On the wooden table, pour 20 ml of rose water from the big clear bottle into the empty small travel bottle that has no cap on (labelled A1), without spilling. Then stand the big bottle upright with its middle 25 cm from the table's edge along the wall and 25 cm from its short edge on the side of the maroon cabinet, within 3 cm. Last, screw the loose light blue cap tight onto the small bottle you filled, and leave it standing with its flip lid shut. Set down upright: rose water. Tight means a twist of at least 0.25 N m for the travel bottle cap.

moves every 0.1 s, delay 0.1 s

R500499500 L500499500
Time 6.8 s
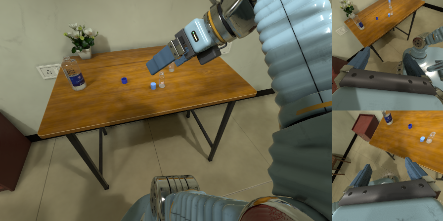C545 R496547336432568527556525579094e527539248 L421546257527556578582530450094e441543147

R498500502 L501500502
R494502504501501500494 L501501504500500499466
R486505508502502500500 L501504509
R478508512502503500500 L501507513499501498500
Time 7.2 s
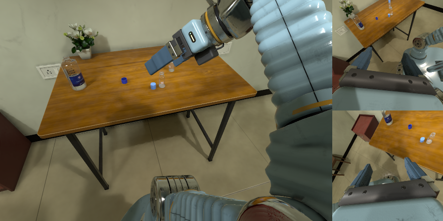C545 R494548338432568529557524579088e526538248 L422546258528556578582529450070e441543147

R469513518503504500500 L501511520499502497500
R461517523504505500500 L502514525499502496500
R455519526505506500500 L502517531500502496500
R452519527505507500500 L503519535500502496500
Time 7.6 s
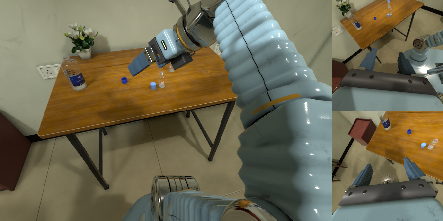C545 R480554346434567536562520576088e521537249 L422552267532556577582525448060e439539154

R451520528506507499500 L503521537499502495500
R451520528506507499500 L503522538499502494500
R452519528506507500500 L504522538499503494500
R452519528506507500500 L504522538499503495500
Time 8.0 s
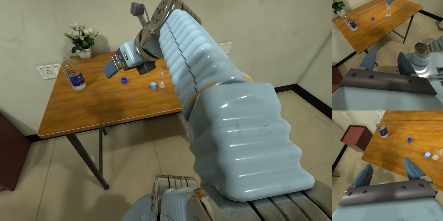C545 R461562357439565546569514571088e514534252 L423561282539554575582518445060e436534167

R452519527506507500500 L503522538499502495500
R452519527506507500500 L503521538500502495500
R452520527506507501500 L503521538500502494500
R452519527506506501500 L503521538499502494500
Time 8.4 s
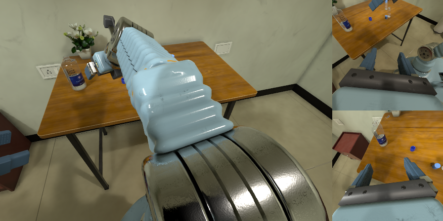C545 R442570367444561556575509565088e505530261 L424570297545552573581511442060e434530184

R452519527506506500500 L503521537499502495500
R452518527506506500500 L504521537500503495500
R452518526506507500500e453502523 L504520535500503495500
R453517526506507500500e447506520 L503518532500502495500e496505542
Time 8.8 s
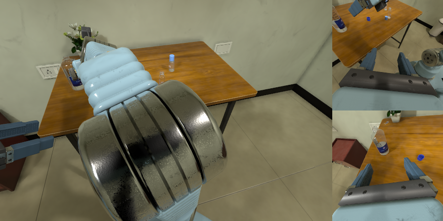C545 R423578378450557565580504559088e491529271 L425578312552549570579505439060e432531202

R458515523506506500500e449510516 L502514526500501496500
R464513519505504501500e455512513 L503511521500501497500
R473510514503503501500 L502509516500501498500
R482506509502502500500 L502505510
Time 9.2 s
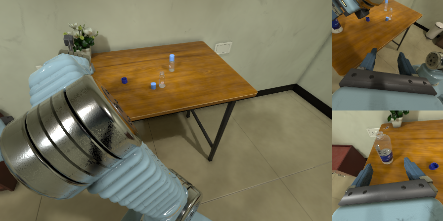C545 R409585386454554571584501554088e473533275 L426584321555547569578501437060e431533213

R490501505 L501502505500500499500
hold
R499498500501500501500
hold
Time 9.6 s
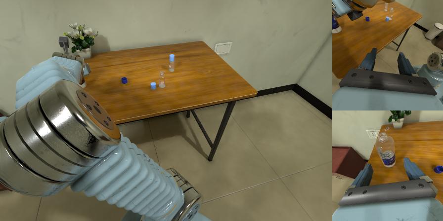C545 R406585387455553572585500553088e470535276 L426585322555547569578500437060e430533214

hold
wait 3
R501497499 L501497499
R501496499
hold
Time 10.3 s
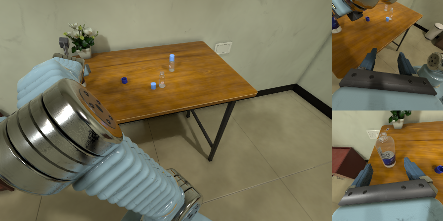C545 R406585387455552572585500553088e470535276 L426584322555547569578500437060e430533214

hold
hold
hold
Re488506493
Re480510489
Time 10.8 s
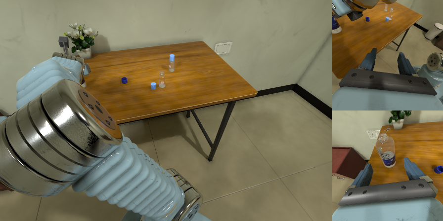C545 R406585387455552572585500553088e469535275 L426584322555547569578500437060e430533214

Re475514486
Re474516487
R501499499e470520486
Re467524486
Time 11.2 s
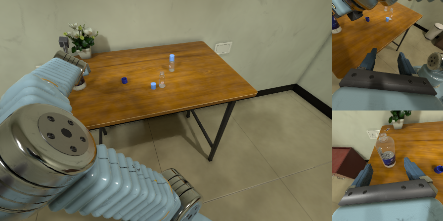C545 R406585387455552572585500553088e459541270 L426584322555547569578500437060e430533214

Re465527488
R499499502
R497501505501500500500e485511502 L501498499
R493504511502501501500
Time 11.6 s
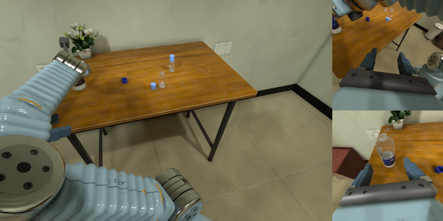C545 R406585388455552572585500553088e450548267 L427584322555547569578500437060e431533214

R490507516503501502500
R487509522504501503500
R485511524505501503500
R486511523505501503500
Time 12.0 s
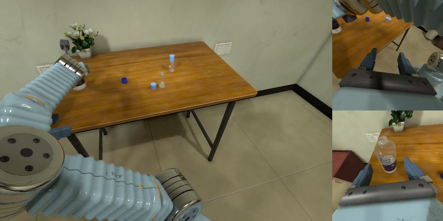C545 R401589396454547575586500552088e446550274 L427584322555547569578500437060e431533214

R487509520
R491506516502500501500
R493504512
R496503507e500500510
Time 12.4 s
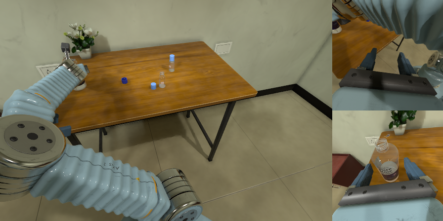C545 R397593402454544577586500551088e442553280 L427584322555547569578500437060e431533214

R498500504e508492510
Re509491508
R500498500
hold
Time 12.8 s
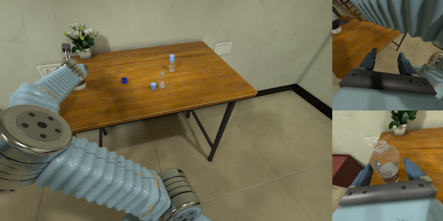C545 R396594404454544577586500551088e445551283 L427584322555547569578500437060e431533214

hold
hold
R501498499500500500460
R501498499500500500460
R501498499500500500460
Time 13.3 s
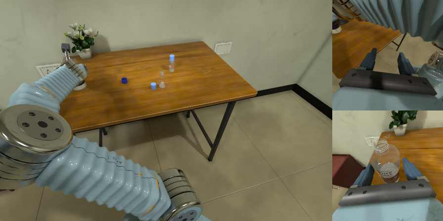C545 R396594404454544577586500552067e445551283 L427584322555547569578500437060e431533214

R501498499500500500460
R501498500500500501490
R501498500500500501490
R501499499500500500490
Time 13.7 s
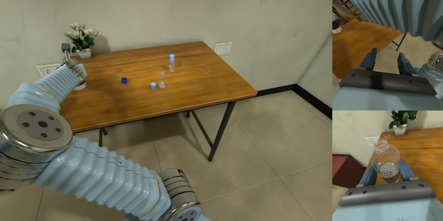C545 R396594404454544577586500552061e445551283 L427584322555547569578500437060e431533214

R500499499
hold
hold
hold
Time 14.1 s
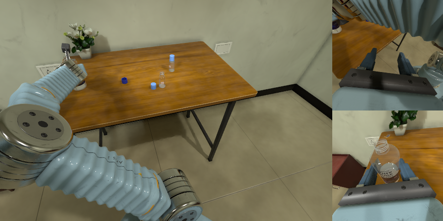C545 R396594404454544577586500552061e445551283 L427584322555547569578500437060e431533214

hold
R501494499
R502488498
R504476496
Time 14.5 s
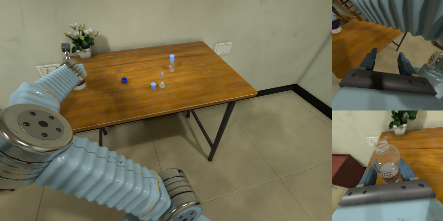C545 R396592403454544577586500552061e446550283 L427584322555547569578500437060e431533214

R506467494
R511462493501501500500
R519463495501503499500
R532469497501504497500
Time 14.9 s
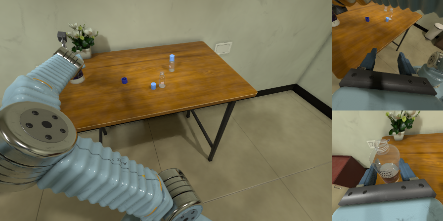C545 R400580401455544578586499550061e449547279 L427584322555547569578500437060e431533214

R543478499501505496500
R553487501502507495500e508496489
R559491502502508494500e507497489
R563493502502509493500e506497491
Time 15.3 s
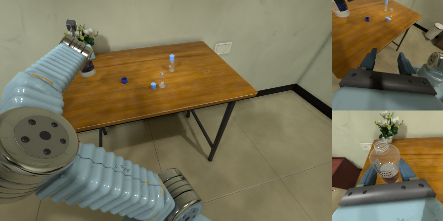C545 R419574402465545582590493543061e453545275 L426584322555547569578500437060e431533214

R563494502502508493500e507495493
R563494502502508493500
R563494502502509493500
R563494502502509494500
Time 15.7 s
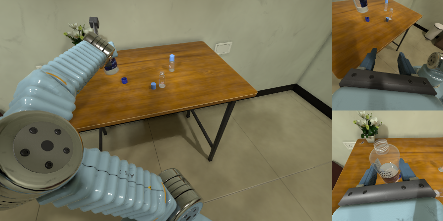C545 R443572403478546586593483533061e456542272 L427584322555547569578500437060e431533214

R563494501502509494500
R564494502502509493500
R563493501502509493500
R562493502502508493500e507495506
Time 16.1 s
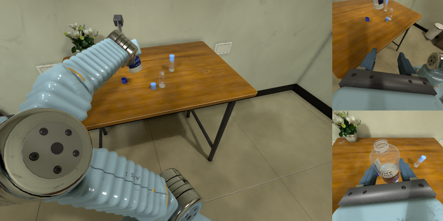C545 R466570404492545589594475522061e461540273 L426584322555547569578500437060e430533214

R563493501502508493500
R563493501502509493500
R563493501502509494500
R562493501502508493500
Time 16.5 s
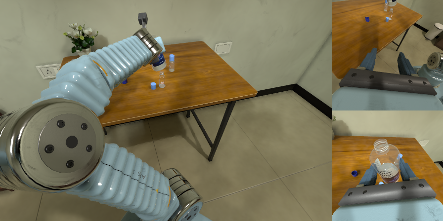C545 R490569405505543590593466511061e465537275 L426584322555547569578500437060e430533214

R561494501502508493500
R552497501502506491500
R541500502502503490500
R527505503503498488500
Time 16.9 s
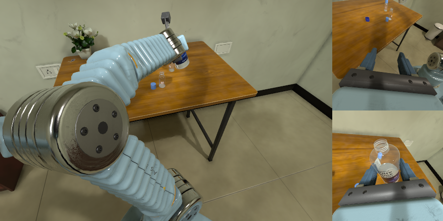C545 R511568406517540590589455503061e475532278 L426584322555547569578500437060e430533214

R515509504503495486500
R506515504502493484500e581488499
R501518506502492483500e571495507 L501499500
R499519507503491482500 L503499504
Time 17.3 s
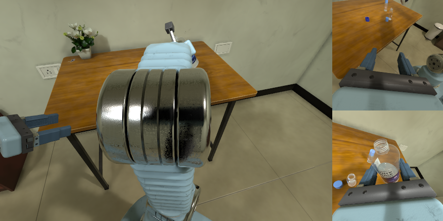C545 R515574408517534593578438508061e503527278 L426584322555547569578500437060e430533214

R498518507503490482500 L508498509
R497517506503490482500 L514498516
R498516506503491483500 L520499522
R497515505503491483500 L524499528
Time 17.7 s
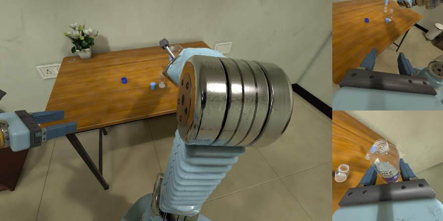C545 R514581411512526596560421514061e516528284 L431584328555547569578500437060e431534218

R497512504504491484500 L527498531
R496510503505492486500 L527498532
R496509503505492487500 L528498532
R495507503505493487500 L527499532
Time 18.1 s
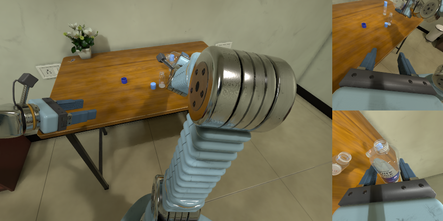C545 R512586413506519598541410515061e520529290 L441584341556547568578500437060e435536227

R496506502504494488500 L527498532
R496505501504496489500 L526498531
R497504500504497490500 L523498527e514510524
R498502499504498491500 L518498520
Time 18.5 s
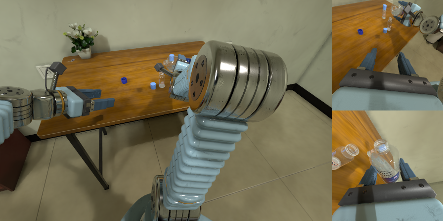C545 R511589414502513599526404512061e520530295 L451584353556547568578500437060e439540237

R499501498504499493500 L513498513
R500499498503500495500 L507498507
R500499498502500497500
R500498499501500498500
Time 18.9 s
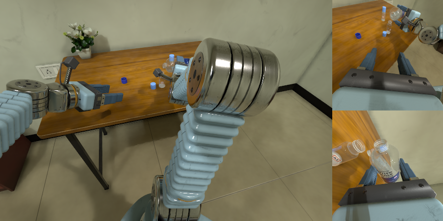C545 R510590413502509600518402509061e519530297 L454584357555547569578500437060e441542240

hold
hold
hold
hold
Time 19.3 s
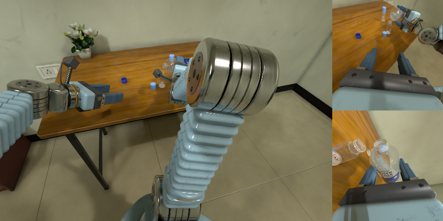C545 R510590414502509600518402508061e519530297 L454584357555547569578500437060e441541240

hold
hold
L499498499
hold
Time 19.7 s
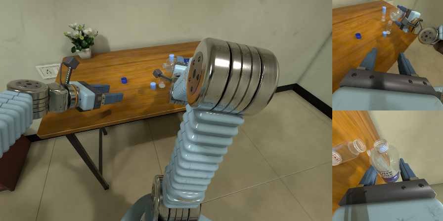C545 R510590414502509600518402508061e519530297 L454584357555547569578500437060e441541240

hold
hold
R500498499501500499500
R500498499501500498500
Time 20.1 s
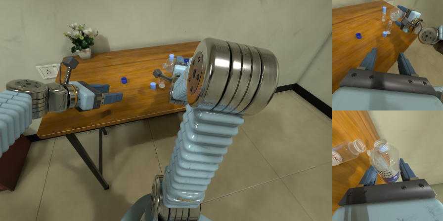C545 R510590414502509600517402508061e519530297 L454584357555547569578500437060e441542240

R500499499502500497500
R500499499502500496500
R499500499503500495500
R499499499503500495500
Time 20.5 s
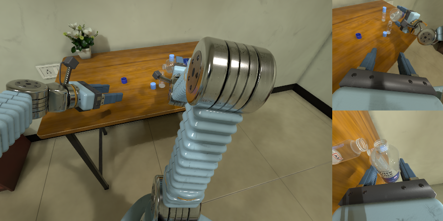C545 R510591414502506600512401506061e519530299 L454584357555547569578500437060e441542240

R500499498503500495500
R500498499502500495500
R500497499502500496500
R500497499502500497500
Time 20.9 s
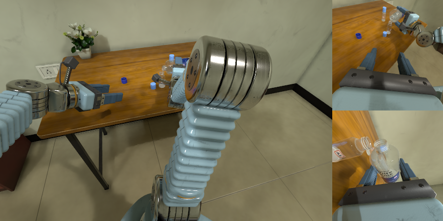C545 R510591414503503600506400503061e519531301 L454584357555547569578500437060e441542240

R500497499502500498500
R500496499501500497500
R500496499501500497500
hold
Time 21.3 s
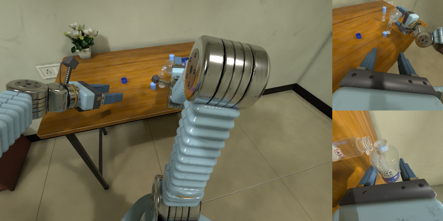C545 R510590414503502600502400502061e519531301 L454584357555547569578500437060e441542240

R501497499501500499500
R501497499501500499500
hold
hold
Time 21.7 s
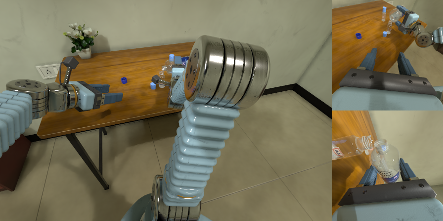C545 R510590414503501600501400501061e519531301 L454584357555547569578500437060e441542240

hold
hold
hold
hold
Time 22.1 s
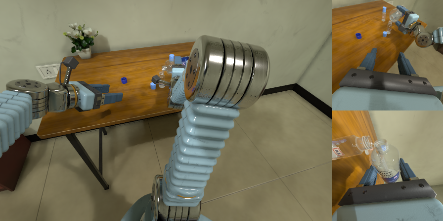C545 R510590414503501600501400501061e519531301 L454584357555547569578500437060e441542240

hold
hold
hold
hold
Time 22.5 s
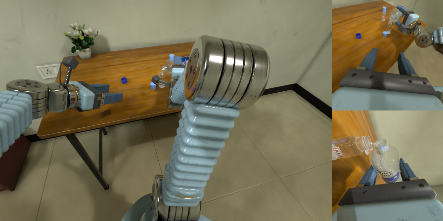C545 R510590414503501600501400501061e519531301 L454584357555547569578500437060e441542240

R500497498
hold
hold
hold
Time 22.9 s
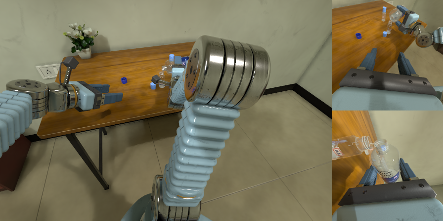C545 R510590413503501600501400501061e519531301 L454584357555547569578500437060e441542240

hold
hold
hold
hold
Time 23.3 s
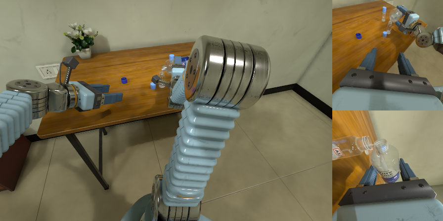C545 R510590413503501600501400501061e519531301 L454584357555547569578500437060e441542240

hold
R500498500501500499500
hold
hold
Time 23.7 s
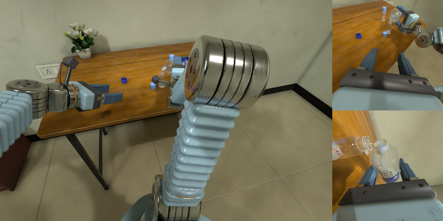C545 R510590414503500600500400500061e519531302 L454584357555547569578500437060e441542240

R500496499
hold
R500497499500500499500
hold
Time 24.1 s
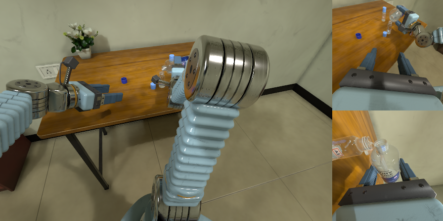C545 R510590414503500600500400500061e519531301 L454584357555547569578500437060e441542240

hold
R501497498501500500500
hold
hold
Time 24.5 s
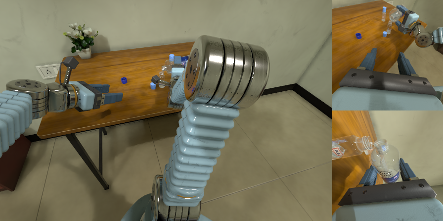C545 R510590413503500600499400500061e519531301 L454584357555547569578500437060e441542240

R500498499
hold
hold
hold
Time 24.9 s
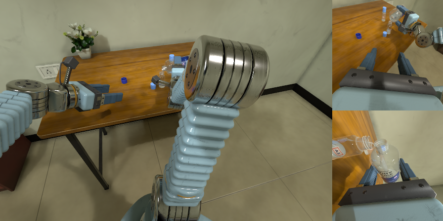C545 R510590414503500600499400500061e519531301 L454584357555547569578500437060e441542240

hold
hold
hold
hold
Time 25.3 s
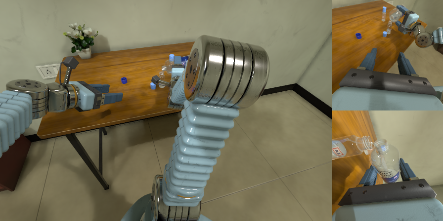C545 R510590414503500600499400500061e519531301 L454584357555547569578500437060e441542240

hold
hold
hold
hold
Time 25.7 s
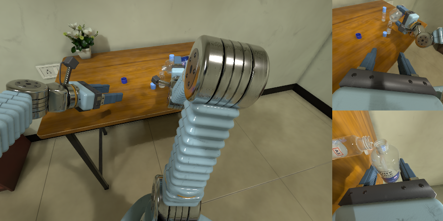C545 R510590414503500600499400500061e519531301 L454584357555547569578500437060e441542240

hold
hold
hold
hold
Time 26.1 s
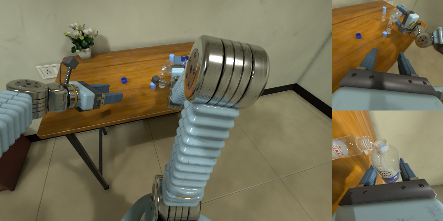C545 R510590414503500600499400500061e519531301 L454584357555547569578500437060e441542240

hold
hold
hold
hold
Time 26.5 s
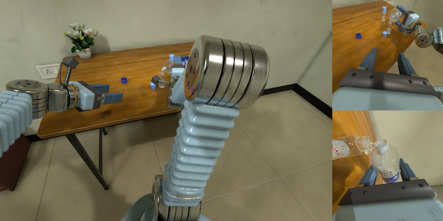C545 R510590414503500600499400500061e519531301 L454584357555547569578500437060e441542240

hold
hold
hold
hold
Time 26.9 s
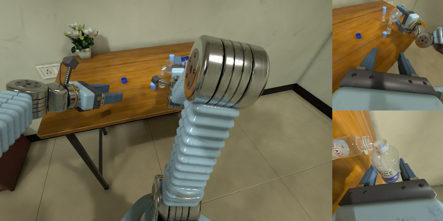C545 R510590414503500600499400500061e519531301 L454584357555547569578500437060e441542240

hold
R501498499500500501500
R501499499499500503500
R501500499498500505500
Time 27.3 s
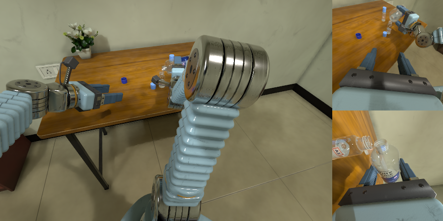C545 R510590414503500600501400500061e519531301 L454584357555547569578500437060e441542240

R500501499497500507500
R500502499497500508500
R501501499497500507500
R501500499498500504500
